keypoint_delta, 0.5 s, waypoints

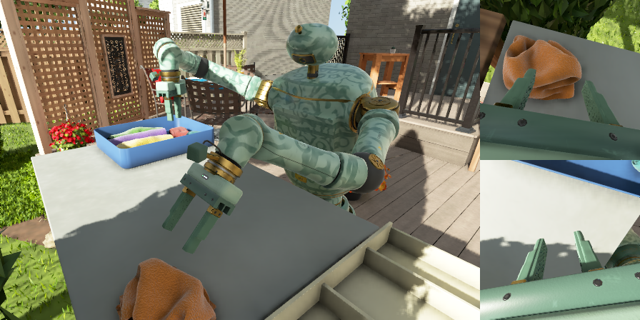R -231 243 966, 2 100 -2, 36 1 93, 40. L -102 309 396, -53 72 -44, -63 0 77, 67. Base. Camera 1232, 0 39 92, 100 -1 0

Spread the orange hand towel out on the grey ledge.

R499499501502501499501501499 L470535495500500500500500500 B500500500
